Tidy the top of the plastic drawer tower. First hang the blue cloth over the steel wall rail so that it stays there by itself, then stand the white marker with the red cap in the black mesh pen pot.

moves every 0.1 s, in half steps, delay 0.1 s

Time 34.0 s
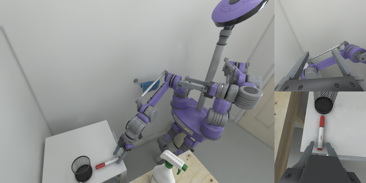C534 R483683342459589479455500589044e569607437 L559574382423511563564516575080e657576433

hold
hold
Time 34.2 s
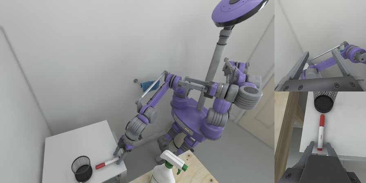C534 R483685342459589479455500589044e568607437 L559574382423511563564516575080e657576433

R500500500500500500460
R500500500500500500460
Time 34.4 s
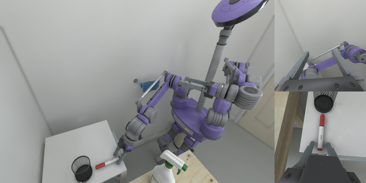C534 R483685342459589479455500589044e568607437 L559574382423511563564516575080e657576433

R500500500500500500460
R500500500500500500473
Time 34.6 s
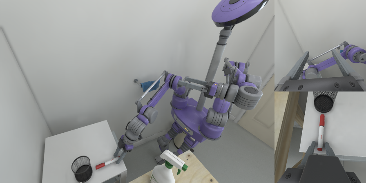C534 R483685342459589479455500589027e568607437 L559574382423511563564516575080e657576433

hold
hold
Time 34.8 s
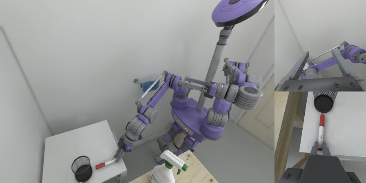C534 R483685342459589479455500589015e568607437 L559574382423511563564516575080e657576433

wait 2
R503488503
R509474506498502498500
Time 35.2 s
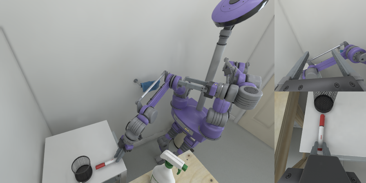C534 R483685342459589479455500589015e569607437 L559574382423511563564516575080e657576433

R514458511495506495500
R518448512489510493500
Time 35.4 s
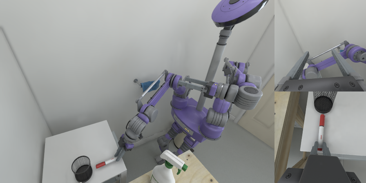C534 R484681343460589479456502590015e570604439 L559574382423511563564516575080e657576433

R519446508482516488500
R518452504477520485500
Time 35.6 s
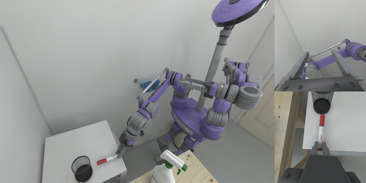C534 R486675344462589476460507591015e571600442 L559574382423511563564516575080e657576433

R516460502475522484500
R515464499475522484500
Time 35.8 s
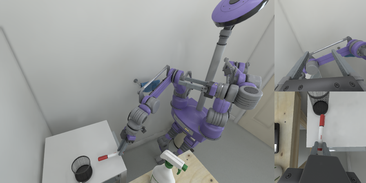C534 R488670345465589471469518593015e573597445 L559574382423511563564516575080e657576433

R511464496477520483500
R510466494477520483500
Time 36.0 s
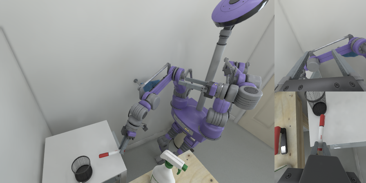C534 R489666344468588466478528593015e573595447 L559574382423511563564516575080e657576433

R506468493475522482500
R504468493475522482500
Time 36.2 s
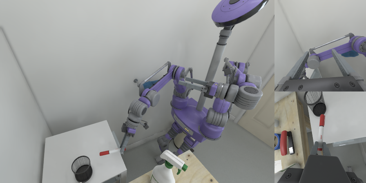C534 R490662344471587460487538592015e574594449 L559574382423511563564516575080e657576433

R502468490477522483500
R501470488477522483500
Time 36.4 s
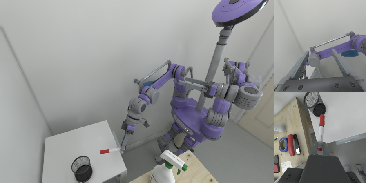C534 R490659343474585455498546589015e574593450 L559574382423511563564516575080e657576433

R499472487477522483500
R496472489478522481500
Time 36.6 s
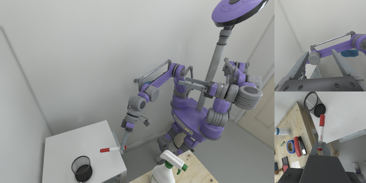C534 R490656341475583450509553584015e574592451 L559574382423511563564516575080e657576433

R494470488478522481500
R492470488478522481500
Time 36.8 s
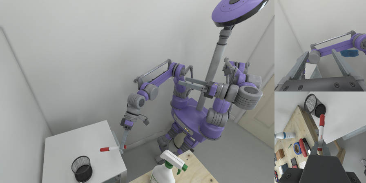C534 R490653340476581446517558580015e574592451 L559574382423511563564516575080e657576433

R490470488478522481500
R489470487478522481500
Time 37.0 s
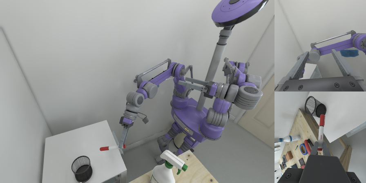C534 R489649339478577441531563571015e573592452 L559574382423511563564516575080e657576433

R487472487478520481500
R485472484478520481500
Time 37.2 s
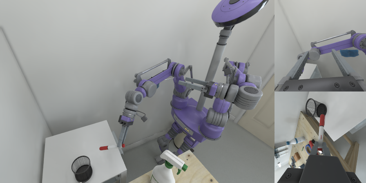C534 R488646337478574436542566562015e573592453 L559574382423511563564516575080e657576433

R483474486480522481500
R480474487480522481500
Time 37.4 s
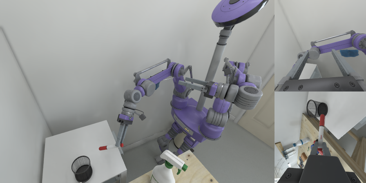C534 R486643336479570432551567553015e572593452 L559574382423511563564516575080e657576433

R478474489478522479500
R476474488478522479500
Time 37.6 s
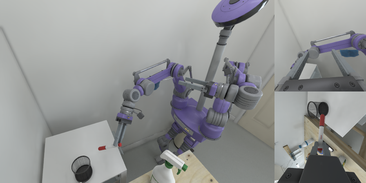C534 R484641335478567429558567546015e572593452 L559574382423511563564516575080e657576433

R476474488478520479500
R474476488478520479500
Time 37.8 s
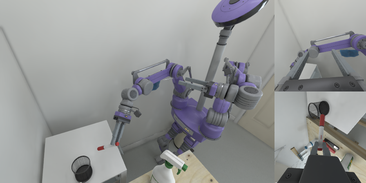C534 R481637333477562425569565533015e570594452 L559574382423511563564516575080e657576433

R470478489478520479500
R468478489480520479500
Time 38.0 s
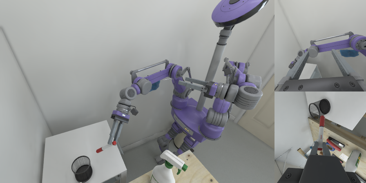C534 R478635332476558422576561522015e568596452 L559574382423511563564516575080e657576433

R467480491480520479500
R467482491478520479500
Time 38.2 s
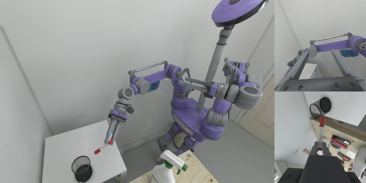C534 R474632331475554420582555512015e567598451 L559574382423511563564516575080e657576433

R465482492478520479500
R462486494478520479500
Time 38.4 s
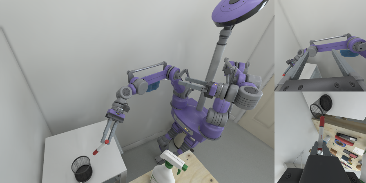C534 R471630330473549417587549501015e565599450 L559574382423511563564516575080e657576433

R459490493478520479500
R457492492479520477500
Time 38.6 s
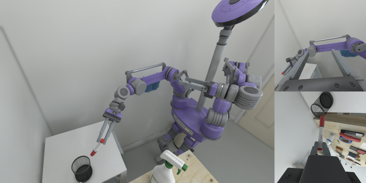C534 R467629329471545416591541490015e563601449 L559574382423511563564516575080e657576433

R456494494479520477500
R454496496478518479500
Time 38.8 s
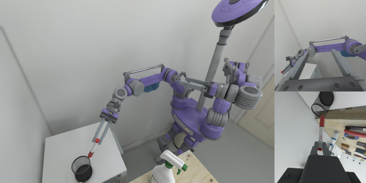C534 R463628328469542415593534483015e562603449 L559574382423511563564516575080e657576433

R454498496478518479500
R456502496479518477500
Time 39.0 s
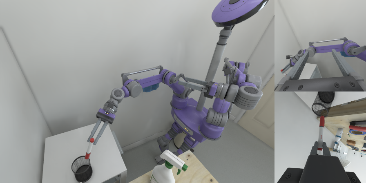C534 R458628328466538414593524474015e559606448 L559574382423511563564516575080e657576433

R460504497480516479500
R464502498484514482500
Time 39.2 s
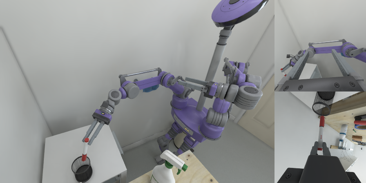C534 R452628327463533413593511465015e556611446 L559574382423511563564516575080e657576433

R474502498489512487500
R486502499494508492500
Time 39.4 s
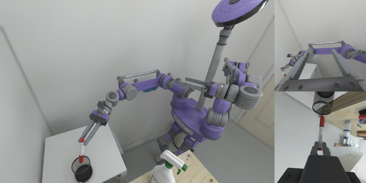C534 R448628327461530413591503459015e554614445 L559574382423511563564516575080e657576433

R494500501497504497500
hold
